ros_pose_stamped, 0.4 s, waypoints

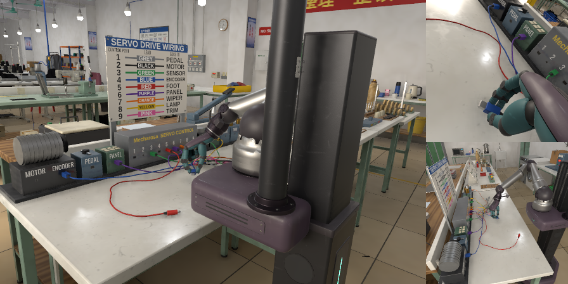R 395 -109 43, -13 15 -98, 79 61 -1, 11, tips 15 35 124, 23 60 125, 6 61 125, -10 43 56, -22 42 51. Base. Camera -305 611 403, 63 -74 -25, -75 -66 4
pose: {position: {x: 0.3946, y: -0.1090, z: 0.0434}, orientation: {x: -0.440, y: -0.893, z: -0.038, w: 0.090}}
gripper: {position: 0.0108}
thumb: {thumb_x: 0.0149, thumb_y: 0.0348, thumb_z: 0.1243}
index: {index_x: 0.0231, index_y: 0.0605, index_z: 0.1252}
middle: {middle_x: 0.0058, middle_y: 0.0607, middle_z: 0.1249}
ring: {ring_x: -0.0097, ring_y: 0.0432, ring_z: 0.0557}
little: {little_x: -0.0218, little_y: 0.0421, little_z: 0.0510}
base: {forward: 0.0000, left: 0.0000, turn_left: 0.000}

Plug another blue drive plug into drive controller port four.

pose: {position: {x: 0.4319, y: -0.1039, z: 0.0640}, orientation: {x: -0.687, y: -0.720, z: -0.065, w: 0.074}}
gripper: {position: 0.0000}
thumb: {thumb_x: 0.0179, thumb_y: 0.0584, thumb_z: 0.1152}
index: {index_x: 0.0221, index_y: 0.0490, index_z: 0.1212}
middle: {middle_x: 0.0059, middle_y: 0.0502, middle_z: 0.1199}
ring: {ring_x: -0.0102, ring_y: 0.0427, ring_z: 0.0557}
little: {little_x: -0.0213, little_y: 0.0415, little_z: 0.0512}
